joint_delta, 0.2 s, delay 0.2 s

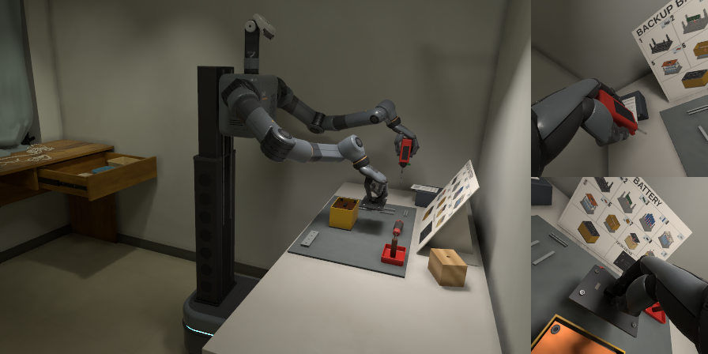R joints 47 45 -70 103 24 -70 81, 598 -82 131, -1 1 -100, 100 -7 -1, 8, tips 16 33 123, 24 58 125, 6 58 124, -13 42 57. L joints 36 41 -26 91 28 -77 40, 694 285 243, 1 2 -100, -99 -16 -2, 36, tips 13 -21 123, 26 -72 125, 6 -75 125, -14 -67 121. Torso joints 691. Base. Camera 654 -1564 613, -31 91 -28, 94 33 3

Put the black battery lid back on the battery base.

R443554481678438405575492t505527488i499485494m500488494r500501499 L502500501500501498499485t506468489i498520495m500512497r500500500 T499 B500500500
